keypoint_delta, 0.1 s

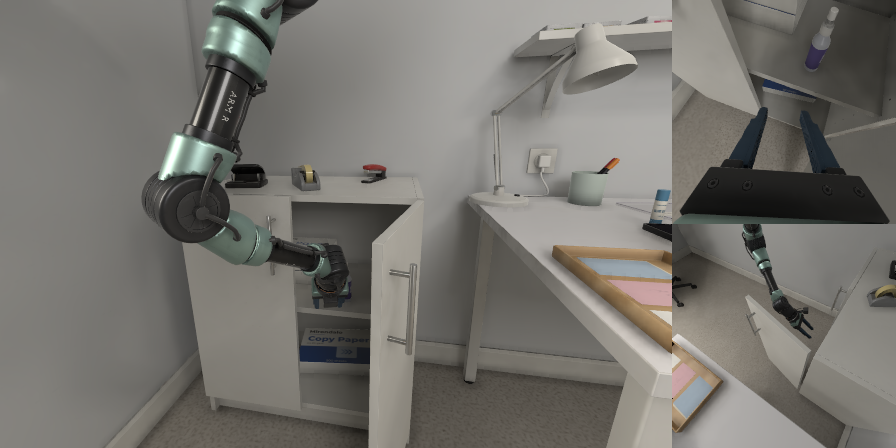R -26 420 727, -6 74 67, 100 0 8, 48. Camera 956, 0 27 96, 100 1 0

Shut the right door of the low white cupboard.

R485497449495499497495499501
